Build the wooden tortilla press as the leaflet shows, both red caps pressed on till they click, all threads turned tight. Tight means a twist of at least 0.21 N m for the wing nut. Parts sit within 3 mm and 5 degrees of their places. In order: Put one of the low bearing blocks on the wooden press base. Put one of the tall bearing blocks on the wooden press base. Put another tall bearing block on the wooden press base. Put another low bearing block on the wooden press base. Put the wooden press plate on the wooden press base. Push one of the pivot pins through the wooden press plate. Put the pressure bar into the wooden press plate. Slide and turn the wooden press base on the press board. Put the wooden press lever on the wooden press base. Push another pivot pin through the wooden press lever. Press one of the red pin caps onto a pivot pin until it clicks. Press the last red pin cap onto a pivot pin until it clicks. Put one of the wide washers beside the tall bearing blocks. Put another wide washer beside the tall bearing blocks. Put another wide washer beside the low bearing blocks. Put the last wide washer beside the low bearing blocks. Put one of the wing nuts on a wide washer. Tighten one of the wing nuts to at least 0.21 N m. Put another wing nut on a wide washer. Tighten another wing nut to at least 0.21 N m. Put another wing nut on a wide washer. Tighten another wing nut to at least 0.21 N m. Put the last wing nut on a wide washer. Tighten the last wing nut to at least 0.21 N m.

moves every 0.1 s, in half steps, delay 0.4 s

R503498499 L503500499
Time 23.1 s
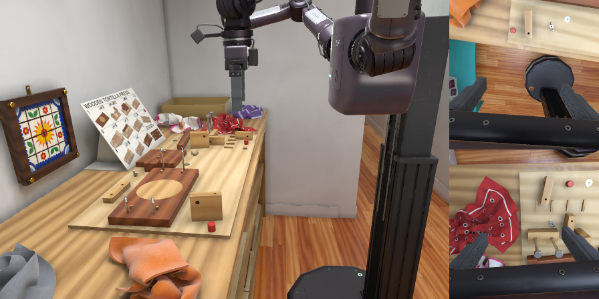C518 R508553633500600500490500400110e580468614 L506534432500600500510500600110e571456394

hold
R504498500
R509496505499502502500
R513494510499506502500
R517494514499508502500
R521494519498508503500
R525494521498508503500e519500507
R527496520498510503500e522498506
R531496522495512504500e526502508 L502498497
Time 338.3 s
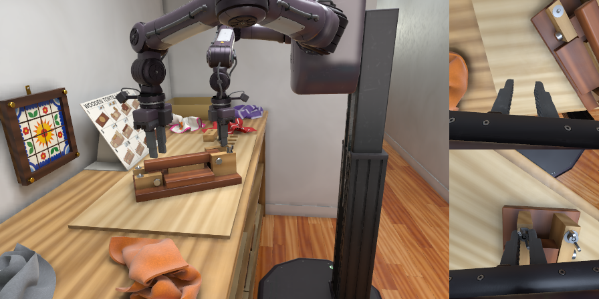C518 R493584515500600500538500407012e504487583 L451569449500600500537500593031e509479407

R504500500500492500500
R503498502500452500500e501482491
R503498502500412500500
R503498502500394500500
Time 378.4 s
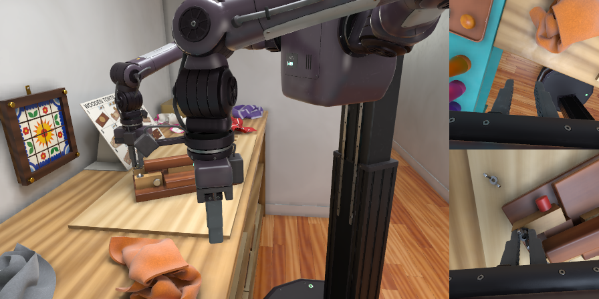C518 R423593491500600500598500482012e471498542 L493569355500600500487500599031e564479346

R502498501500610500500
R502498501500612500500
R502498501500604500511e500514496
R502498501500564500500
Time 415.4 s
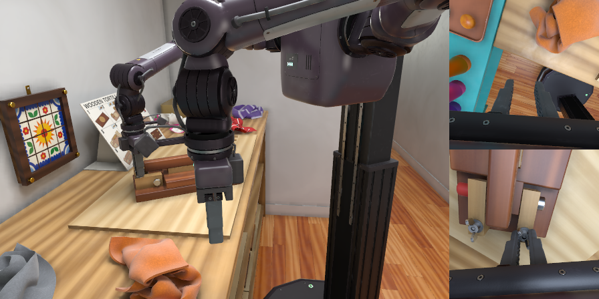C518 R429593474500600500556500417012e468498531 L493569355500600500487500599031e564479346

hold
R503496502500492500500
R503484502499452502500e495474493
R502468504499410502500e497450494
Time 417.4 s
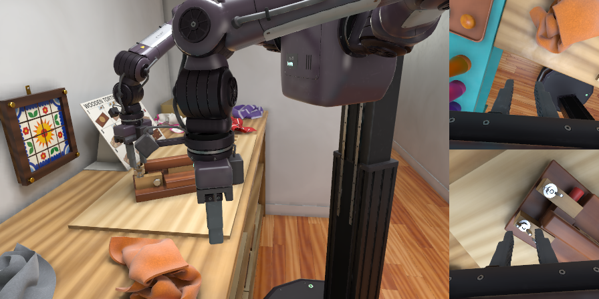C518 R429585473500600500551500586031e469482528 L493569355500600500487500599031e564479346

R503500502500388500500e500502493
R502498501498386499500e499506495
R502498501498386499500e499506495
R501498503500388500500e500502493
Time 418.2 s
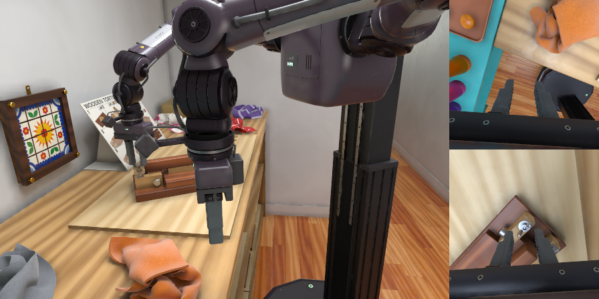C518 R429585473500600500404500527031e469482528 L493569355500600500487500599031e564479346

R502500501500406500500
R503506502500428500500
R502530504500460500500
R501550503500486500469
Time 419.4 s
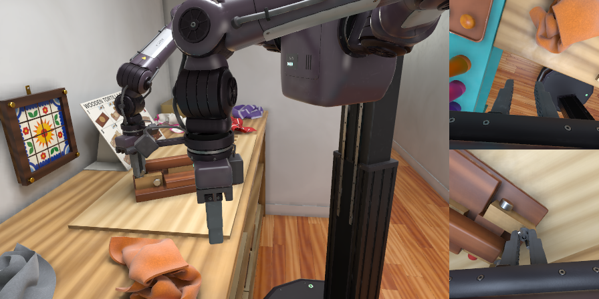C518 R429593473500600500449500414012e469482524 L493569355500600500487500599031e564479346

R502498501500594500500
R502498501500610500500
R502498501499610502500
R502498501499610502500
R502498501500610500500
R502498501500610500500
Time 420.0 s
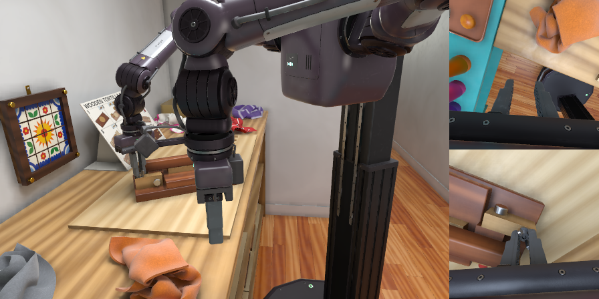C518 R429593473500600500422500437012e469485526 L493569355500600500487500599031e564479346

R503498502500610500500
R503498502499610502500
R503498502499608502500
R503498502498608499500e499516497
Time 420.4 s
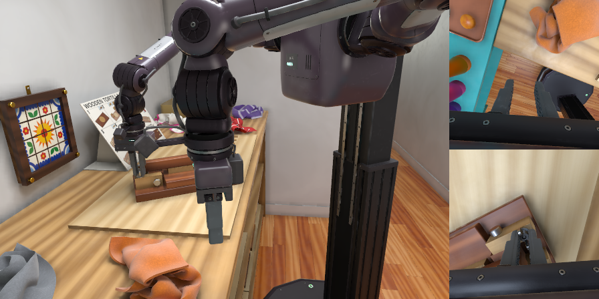C518 R429593473500600500401500515012e468491529 L493569355500600500487500599031e564479346

R503498502498610499500e498504492
R503498502500610500500
R503498502500610500500e500506493
R504498500500610500500e499500490
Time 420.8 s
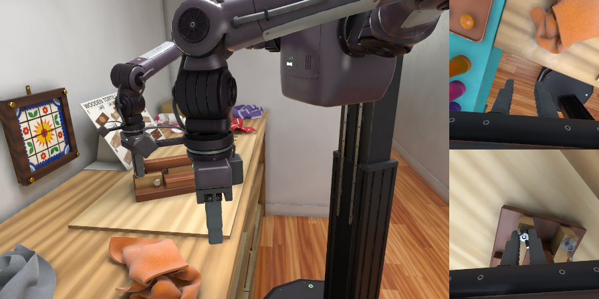C518 R429593473500600500445500583012e468497531 L493569355500600500487500599031e564479346

R504498500500610500500e499500490
R504498500500610500500e499502490
R504498500500610500500e499504490
R503498499500610500500e501506491
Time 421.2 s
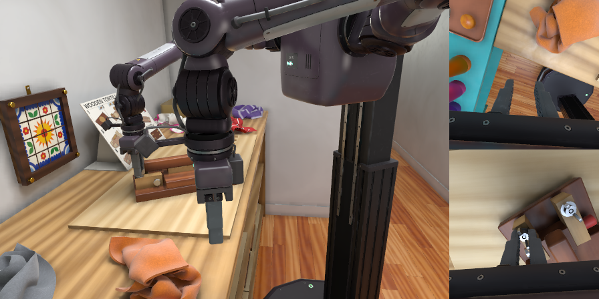C518 R429593473500600500524500597012e468498531 L493569355500600500487500599031e564479346

R503498499500610500500e501506491
R502498501500610500500e501500491
R502498501500610500500e501504494
R502498501500610500500e501502494
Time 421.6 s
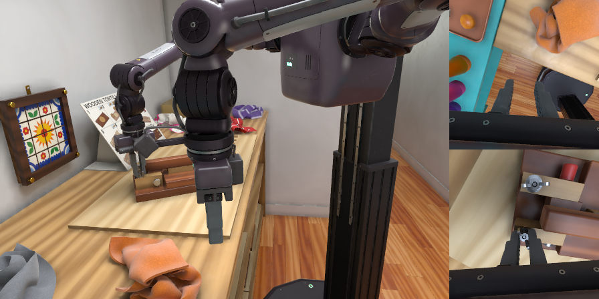C518 R429593474500600500588500547012e468498531 L493569355500600500487500599031e564479346

R502498501499610502500e500498496
R502498501499610502500e500498496
R502498501500610500500
R502498501500610500500e500516493
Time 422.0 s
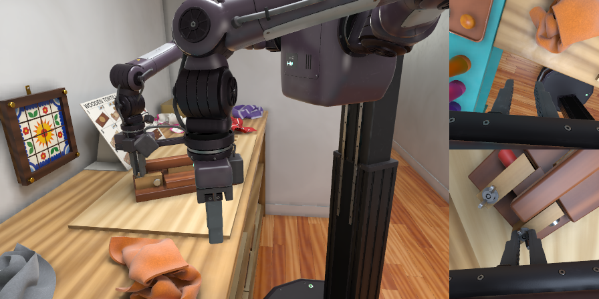C518 R429593474500600500594500466012e468498531 L493569355500600500487500599031e564479346

R502498501500604500511
R502498501499564502500
R502498501499522502500
R502498501500504500500
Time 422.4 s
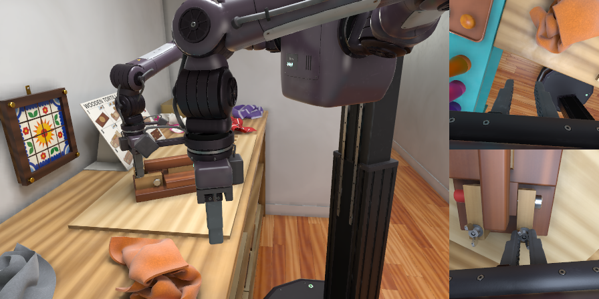C518 R429593473500600500548500412012e468499531 L493569355500600500487500599031e564479346

hold
hold
R502496504500492500500
R502484504500454500500e500472493
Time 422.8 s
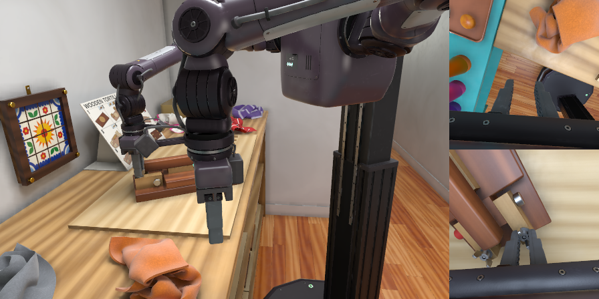C518 R429593473500600500490500401012e469501532 L493569355500600500487500599031e564479346

R502470501500414500500e498454492
R502462501500396500500e498454492 Le492500502
R503464502500392500508e500464493
R501476503500392500500e500470488
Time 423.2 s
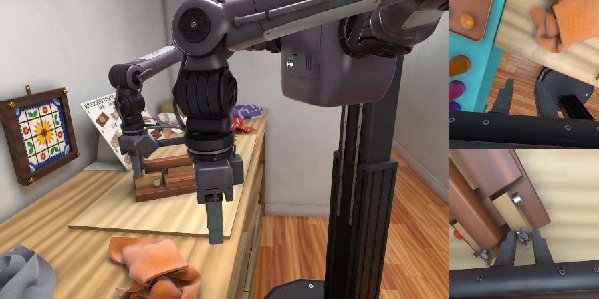C518 R429593473500600500490500401023e469501531 L493569355500600500487500599031e564479346

R502496504500392500500e500478484
R502498501500392500500
R502498501500392500500
R502498504500394500500
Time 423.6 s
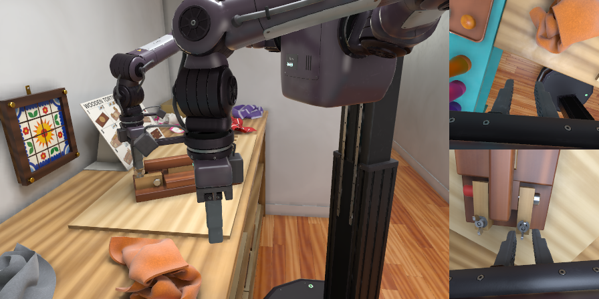C518 R429586473500600500551500414023e468491531 L493569355500600500487500599031e564479346

R502498504500392500500e502474480
R503498502500392500500e501482482
R502498501500396500500
R501502503499412502500e499506495
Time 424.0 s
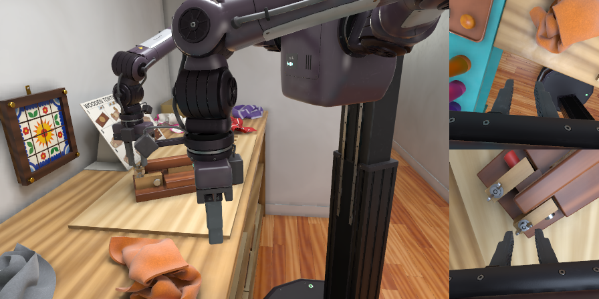C518 R429585473500600500599500489031e469486530 L493569355500600500487500599031e564479346

R501508503499432502500
R502530504500462500500
R502548504500486500469
R503538502
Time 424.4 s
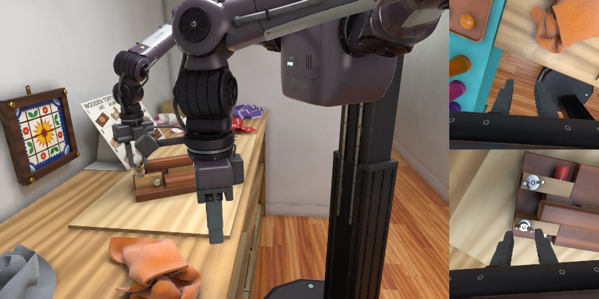C518 R429585473500600500582500557031e469482528 L493569355500600500487500599031e564479346

hold
R502498501
hold
hold
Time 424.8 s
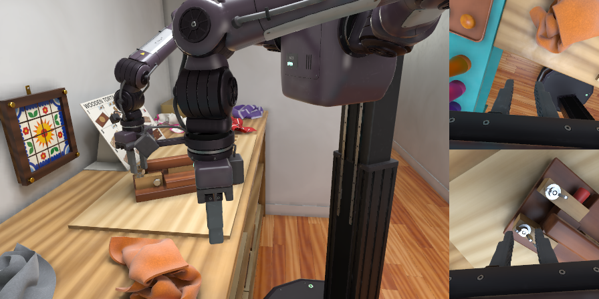C518 R429591473500600500551500586031e469485527 L493569355500600500487500599031e564479346

hold
hold
hold
hold
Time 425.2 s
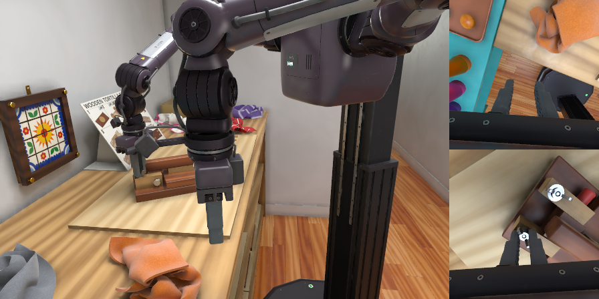C518 R429593473500600500551500586013e468486526 L493569355500600500487500599031e564479346

R502498501500550500500
R502498501500598500500
R502498501500614500500
R502498501500616500500
R502498501500616500500
R503498502498616499500
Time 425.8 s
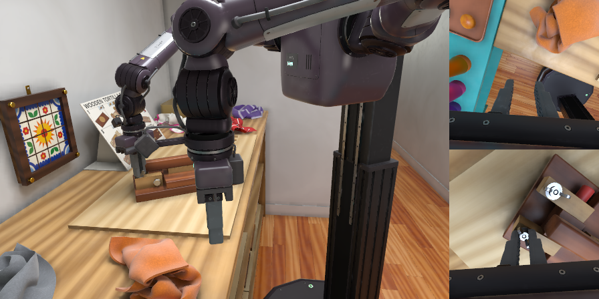C518 R429593473500600500564500577012e468487527 L493569355500600500487500599031e564479346

R503498502498616499500e498520499
R503498502500618500500
R503498502500618500500e498512492
R503498502498608499500
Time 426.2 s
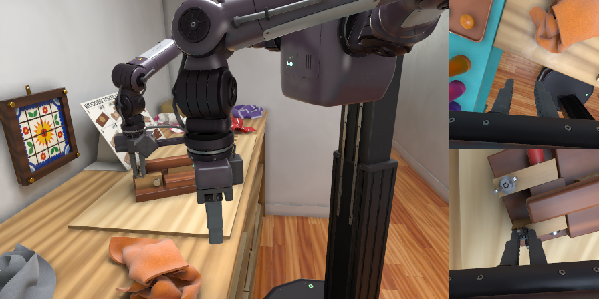C518 R429593473500600500600500501012e468494530 L493569355500600500487500599031e564479346

R503498502498568499500
R503498502500528500500
hold
hold
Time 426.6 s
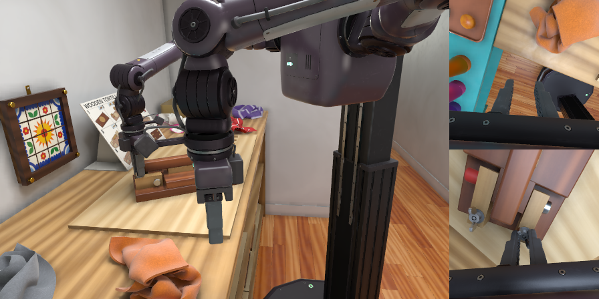C518 R429593473500600500573500431012e468498531 L493569355500600500487500599031e564479346

R503498502498502499518
R503498502498500499500
hold
hold
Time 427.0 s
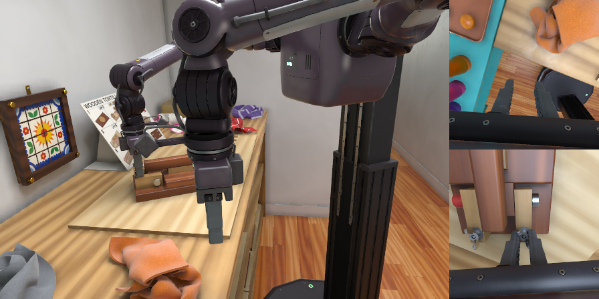C518 R429593473500600500540500408013e468499531 L493569355500600500487500599031e564479346

hold
hold
hold
hold
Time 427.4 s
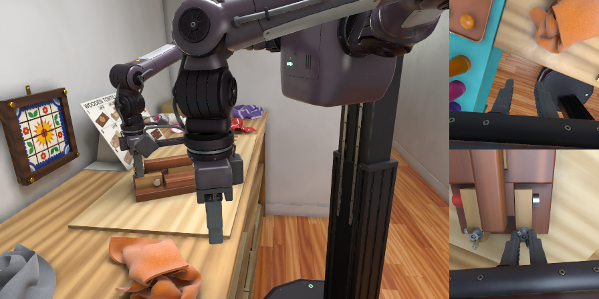C518 R429593473500600500541500409012e469499531 L493569355500600500487500599031e564479346

R502480501e500480493
R503458502500500500540e497456494
R505432503e501434498
R512414507e505428503
R522400510e511424513
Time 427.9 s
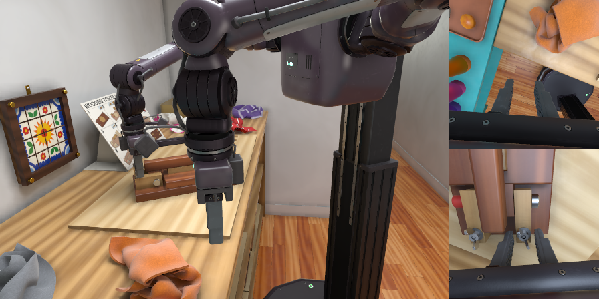C518 R429593473500600500540500408031e469499531 L493569355500600500487500599031e564479346

R532400516e518424522
R536410518e520432518
R532422516e519446515
R522444510e514462508
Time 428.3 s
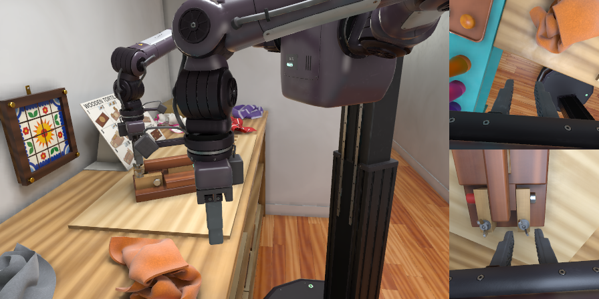C518 R430580474500600500540500408031e469486533 L493569355500600500487500599031e564479346

R514468508e509476501
R507484504
hold
hold
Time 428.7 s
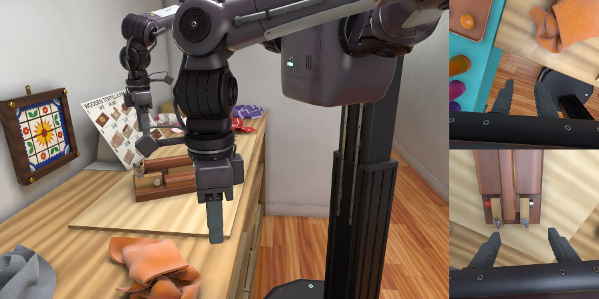C518 R437560477500600500540500408071e474471539 L493569355500600500487500599031e564479346

hold
hold
hold
hold
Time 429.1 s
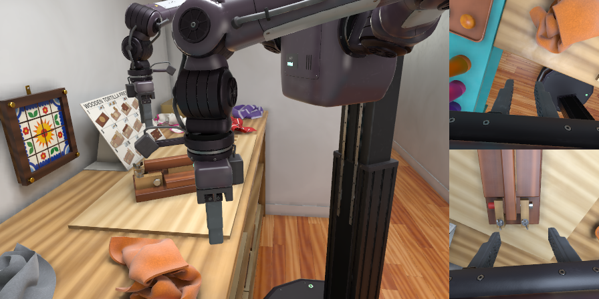C518 R438555477500600500540500408071e475467540 L493569355500600500487500599031e564479346

hold
hold
hold
hold
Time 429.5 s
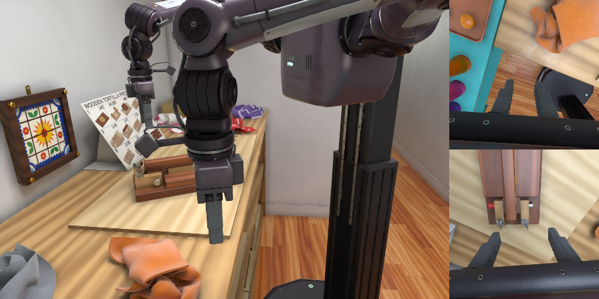C518 R438556477500600500540500408071e475467540 L493569355500600500487500599031e564479346

hold
hold
hold
hold
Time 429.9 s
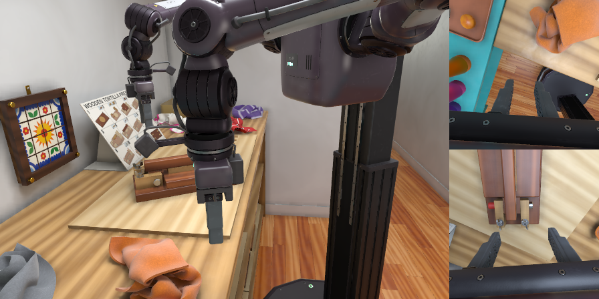C518 R438556477500600500540500408071e475467540 L493569355500600500487500599031e564479346

done
